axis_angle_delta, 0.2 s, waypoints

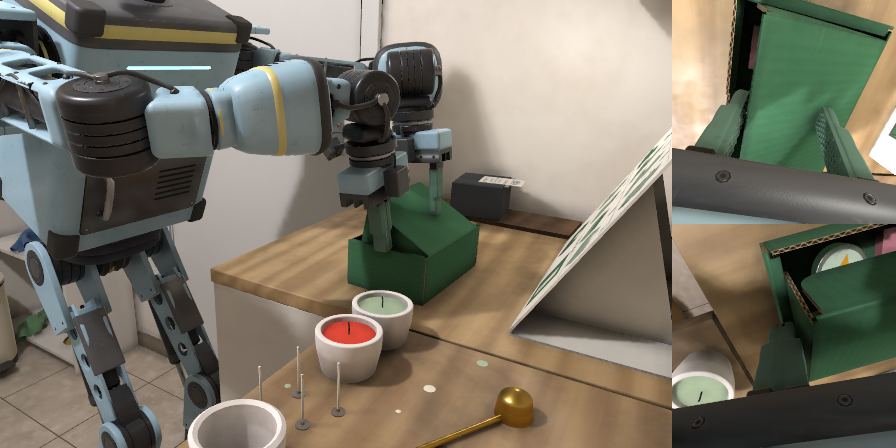R 568 28 934, 8 15 -98, 0 99 15, 0. L 556 150 960, 11 0 -99, 99 0 11, 60. Base. Camera 926 -592 1185, -55 78 -30, 81 58 1

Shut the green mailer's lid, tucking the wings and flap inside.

right position: 0.1 0.1 -1.2; rotation: -0.93 0.12 -0.35 0.5; gripper: 0.0
left position: 0.0 0.1 -1.2; rotation: -0.06 -1.00 0.00 3.2; gripper: 5.9
base: 0.0 0.0 0.0
